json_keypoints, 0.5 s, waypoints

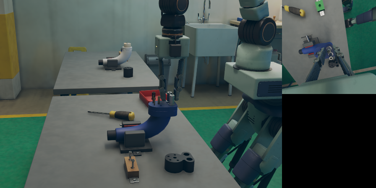R 419 218 166, 0 0 -100, -100 -1 0, 30. Base. Camera 662 1175 476, -15 -94 -30, -99 15 2
{"arm": {"points": [419.7, 218.2, 285.6, 444.4, 218.4, 165.5, 394.5, 217.7, 165.6]}, "base": [0.0, 0.0, 0.000]}

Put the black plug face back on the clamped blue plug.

{"arm": {"points": [419.1, 222.5, 331.2, 444.4, 222.6, 211.3, 394.4, 222.0, 211.1]}, "base": [0.5, 0.0, 0.000]}
